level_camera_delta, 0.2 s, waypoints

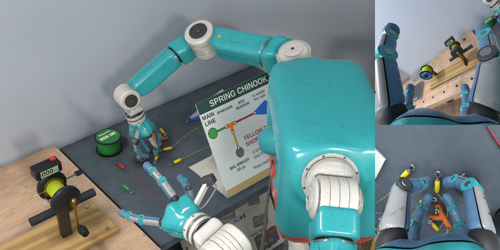R -147 1217 1602, 29 96 -2, -61 21 77, 26, tips 0 -20 124, 20 0 123, 0 20 123, -20 0 123. L -89 827 941, -64 7 76, 76 -5 64, 126, tips 0 73 123, 73 0 123, 0 -73 123, -73 0 123. Base. Camera 1258, -1 57 82, 100 3 0

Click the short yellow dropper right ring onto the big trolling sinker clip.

R505513511500485497500i501500500m500500500r500500500 L500500500500500500500 B500500500
